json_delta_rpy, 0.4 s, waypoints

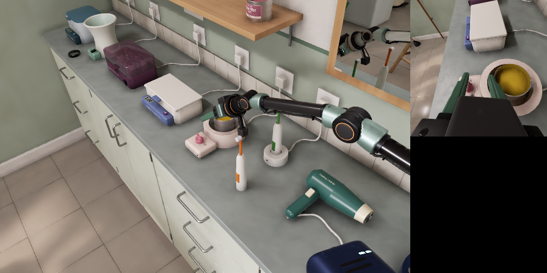R 758 88 127, 75 9 -66, -9 -97 -23, 38. Camera -19 614 870, 63 -41 -66, -60 -80 -8

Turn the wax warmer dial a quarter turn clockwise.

{"arm": {"position": {"x": 2.6, "y": 44.5, "z": -37.5}, "rotation": {"roll": 8.5, "pitch": 0.3, "yaw": -3.8}, "grip": 0.26}}
